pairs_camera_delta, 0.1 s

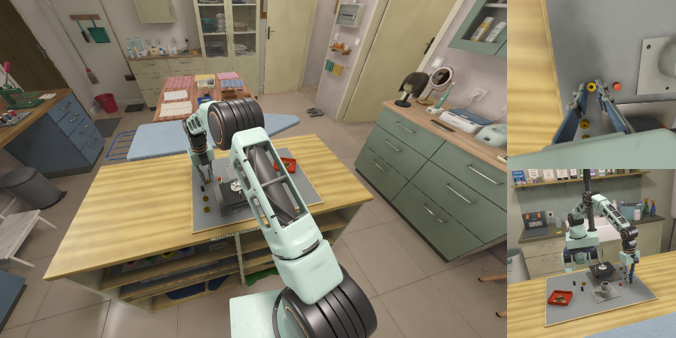R -219 47 843, -1 72 69, 87 -34 36, 20. Base. Camera 649, 0 -72 -69

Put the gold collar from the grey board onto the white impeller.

position x=+0 y=-4 z=-3 grip=-6
